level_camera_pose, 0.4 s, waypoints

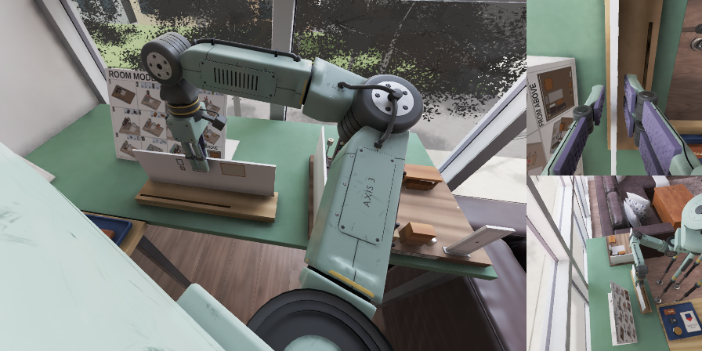R -164 369 387, 0 100 0, -16 0 -99, 22. Base. Head 34 48. Camera 514, 0 74 67, 100 0 0
R459592347500600500484500401022 B500500500 E500500

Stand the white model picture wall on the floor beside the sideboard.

R459593347500600500484500401000 E499500
